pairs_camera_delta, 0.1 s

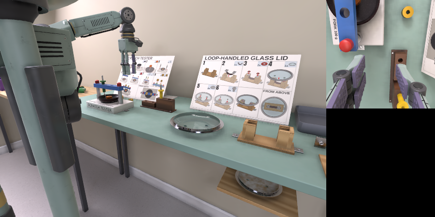R -168 -194 852, 1 95 31, 56 -27 78, 42. Base. Camera 274, -2 -95 -31

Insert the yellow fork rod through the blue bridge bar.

position x=+52 y=+8 z=-10 rotation rx=+0.0 ry=+0.1 rz=-0.3 | base forward=+0 left=+0 turn_left=+0.0
